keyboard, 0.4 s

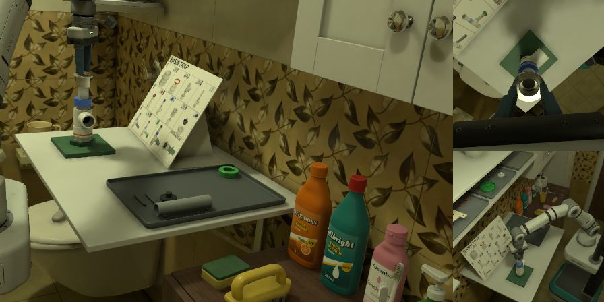R -397 279 1488, 0 100 0, -17 0 -99, 36. Base. Camera 525, 3 31 95, 100 -9 0

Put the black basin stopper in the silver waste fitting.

> r2 s1
